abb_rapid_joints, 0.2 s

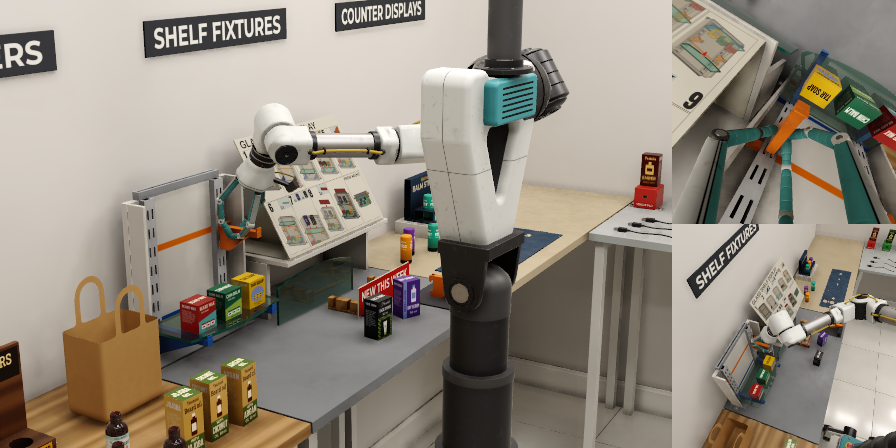R joints 59 37 -69 99 40 -80 -36, 718 -187 227, 48 -4 -88, -3 100 -6, 10, tips 0 -17 199, 6 7 197, -4 7 197. Torso joints 493. Base. Camera -739 1393 837, 57 -77 -27, -80 -59 -1
MoveAbsJ [58.5,37.4,-68.8,98.6,40.4,-80.4,-35.7], vmax, fine, tool0;
g_MoveTo 9.6;
Set_thumb [0.0,-16.7,199.1];
Set_index [5.6,7.1,196.9];
Set_middle [-3.9,6.9,196.9];
Set_torso [493.2];
Set_base [0.0,0.0,0.0];

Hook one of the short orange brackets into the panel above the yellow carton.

MoveAbsJ [58.8,37.1,-68.8,97.9,40.5,-80.2,-36.1], vmax, fine, tool0;
g_MoveTo 0.0;
Set_thumb [0.0,-4.9,195.2];
Set_index [-0.8,0.7,194.0];
Set_middle [0.7,-0.3,194.3];
